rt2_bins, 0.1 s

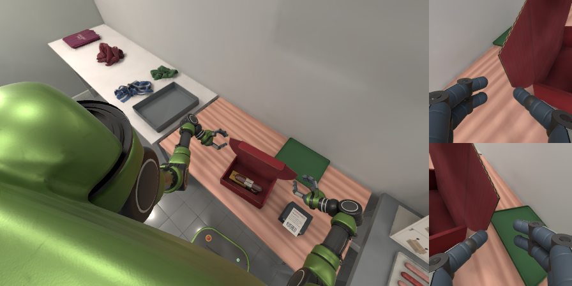R 579 -161 191, 68 57 -46, 73 -54 41, 33, tips 0 -26 146, 12 25 147, -12 24 147. L 591 287 191, 64 -62 -46, -77 -49 -42, 33, tips 0 26 146, 12 -25 146, -12 -25 147. Base. Camera 93 39 1005, 46 30 -84, 54 -84 0

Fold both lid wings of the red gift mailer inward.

0 128 139 129 129 131 132 208 128 129 128 128 127 128 128 127 128 128 117 128 128 133 122 208 128 127 128 128 128 128 128 128 128 128 128 128
